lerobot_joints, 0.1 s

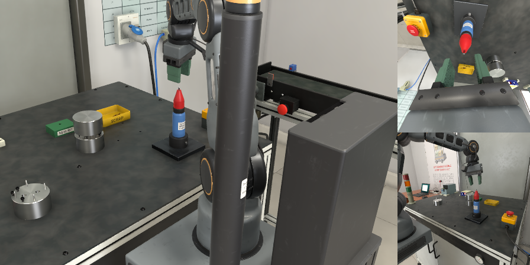R joints 31 10 95 -1 66 134, 448 -235 249, 13 -9 -99, -25 96 -12, 44. Torso joints 501. Base. Camera -399 625 660, 59 -67 -44, -74 -67 3
{"j1.pos": 31.0, "j2.pos": 9.7, "j3.pos": 95.2, "j4.pos": -0.6, "j5.pos": 65.9, "j6.pos": 134.5, "grip.pos": 46, "t1.pos": 500.8, "forward.pos": 0.0, "left.pos": 0.0, "turn_left.pos": 0.0}

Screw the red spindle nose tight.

{"j1.pos": 31.0, "j2.pos": -0.3, "j3.pos": 104.9, "j4.pos": -0.8, "j5.pos": 55.9, "j6.pos": 122.8, "grip.pos": 74, "t1.pos": 500.7, "forward.pos": 0.0, "left.pos": 0.0, "turn_left.pos": 0.0}
